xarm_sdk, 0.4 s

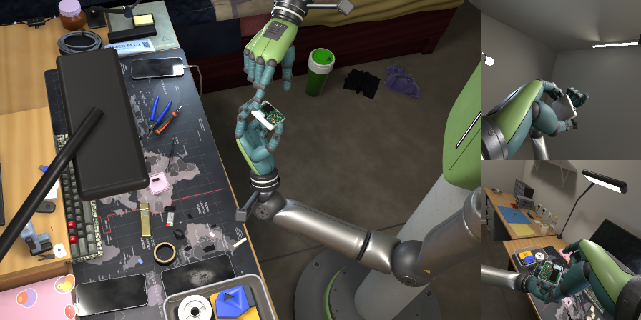R 477 67 374, -12 36 -92, 35 89 30, 67, tips 16 -9 124, 15 103 124, 6 43 74, -10 40 66, -21 40 59. L 473 87 325, -29 -22 93, -90 40 -18, 48, tips 15 -18 124, 23 -81 125, 6 -81 125, -10 -43 56, -22 -42 51. Camera 396 734 1144, 10 -54 -83, -96 -28 7
right.set_servo_cartesian([476.6, 66.9, 374.4, 162.0, -13.5, 163.1])
right.set_gripper_position(595)
right.move_thumb(16.5, -9.2, 123.8)
right.move_index(14.8, 102.7, 124.5)
right.move_middle(6.4, 43.4, 74.1)
right.move_ring(-9.6, 40.2, 65.6)
right.move_little(-21.5, 39.5, 59.2)
left.set_servo_cartesian([473.4, 86.7, 324.9, -11.2, -18.5, 69.3])
left.set_gripper_position(423)
left.move_thumb(14.6, -18.3, 124.3)
left.move_index(23.5, -81.1, 125.4)
left.move_middle(6.1, -81.1, 125.2)
left.move_ring(-10.3, -43.0, 56.2)
left.move_little(-21.8, -41.6, 51.3)

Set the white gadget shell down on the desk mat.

right.set_servo_cartesian([477.6, 66.8, 371.4, 162.0, -13.5, 163.1])
right.set_gripper_position(499)
right.move_thumb(15.5, 0.1, 124.0)
right.move_index(15.3, 92.1, 124.8)
right.move_middle(6.4, 43.5, 73.5)
right.move_ring(-9.7, 40.2, 65.4)
right.move_little(-20.8, 39.0, 59.4)
left.set_servo_cartesian([473.3, 86.9, 325.1, -11.2, -18.5, 69.3])
left.set_gripper_position(292)
left.move_thumb(18.1, -52.1, 113.7)
left.move_index(22.2, -62.4, 122.4)
left.move_middle(5.7, -63.2, 120.1)
left.move_ring(-10.6, -42.6, 55.8)
left.move_little(-21.1, -40.7, 51.9)
